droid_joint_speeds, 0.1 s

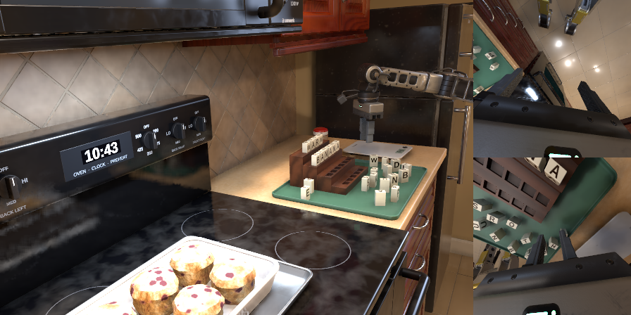R joints 91 103 -79 102 -88 102 2, 286 -542 117, 0 -1 -100, -5 -100 1, 29. L joints 127 14 -83 103 -51 96 -86, 279 -12 277, 0 0 -100, 0 100 0, 110. Torso joints 424. Camera 1006 612 470, -22 -93 -29, -97 25 -6

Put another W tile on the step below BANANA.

[-0.16, 0.37, -0.22, 0.06, -0.05, -0.35, 0.56, 0.74, 0.00, 0.00, 0.00, 0.01, 0.00, 0.00, 0.01, 0.00, 0.000]
